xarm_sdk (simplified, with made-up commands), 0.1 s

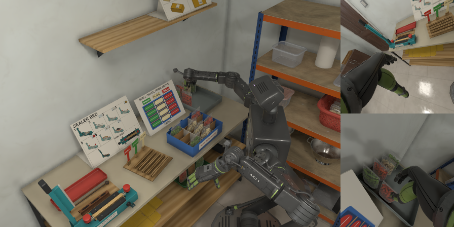R 494 -680 172, 22 -11 -97, -30 -95 4, 34, tips 15 22 124, 24 71 125, 6 72 125, -10 40 66, -21 39 59. L 308 359 345, 0 0 -100, -100 0 0, 96, tips 15 12 123, 21 -106 124, 4 -106 125, -13 -107 122, -28 -104 102. Base. Camera 289 1212 1361, 14 -79 -60, -99 -15 -4
right.set_servo_cartesian([494.1, -679.9, 172.2, 177.8, -13.9, -17.0])
right.set_gripper_position(303)
right.move_thumb(15.2, 22.4, 124.2)
right.move_index(23.8, 71.5, 124.9)
right.move_middle(6.3, 71.7, 124.7)
right.move_ring(-9.8, 40.0, 66.1)
right.move_little(-21.2, 39.4, 59.1)
left.set_servo_cartesian([308.1, 358.5, 344.7, 180.0, 0.0, -90.0])
left.set_gripper_position(850)
left.move_thumb(15.0, 12.0, 123.1)
left.move_index(21.1, -105.7, 124.2)
left.move_middle(4.0, -106.2, 125.3)
left.move_ring(-12.6, -106.9, 121.5)
left.move_little(-28.2, -104.4, 102.2)
base.move(0.0, 0.0, 0.0)

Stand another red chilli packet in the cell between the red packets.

right.set_servo_cartesian([496.6, -684.8, 170.9, 177.3, -13.9, -18.9])
right.set_gripper_position(300)
right.move_thumb(15.1, 22.9, 124.1)
right.move_index(23.8, 71.3, 124.9)
right.move_ring(-9.8, 40.4, 65.5)
right.move_little(-21.4, 39.8, 58.9)
left.set_servo_cartesian([308.3, 358.5, 344.6, 180.0, 0.0, -90.0])
